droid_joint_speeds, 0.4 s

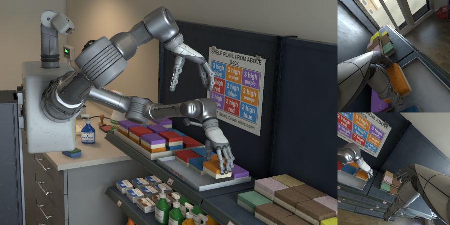R joints 143 102 -106 140 98 -77 64, 465 -314 417, 0 0 -100, 100 0 0, 104, tips 9 -10 133, 25 112 135, 7 113 135, -11 113 131. L joints 63 16 -52 86 66 -67 -8, 647 -139 64, 1 -3 -100, -20 98 -3, 94, tips 10 5 133, 25 -106 136, 7 -105 135, -11 -105 131. Torso joints 920. Base. Camera -84 -1800 733, 30 92 -25, 95 -30 3

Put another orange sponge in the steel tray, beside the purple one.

[0.00, 0.00, 0.00, 0.00, 0.00, 0.00, 0.00, 0.00, 0.000, 0.000, 0.000, 0.000, 0.000, 0.000, 0.000, 0.000, 0.000, 0.000, 0.000, 0.000, -0.05, -0.04, -0.04, -0.10, -0.03, 0.08, -0.09, 0.10, 0.000, 0.003, -0.001, 0.000, 0.000, 0.000, 0.000, 0.000, 0.000, 0.000, 0.000, 0.000, 0.000, 0.000, 0.000, 0.000]
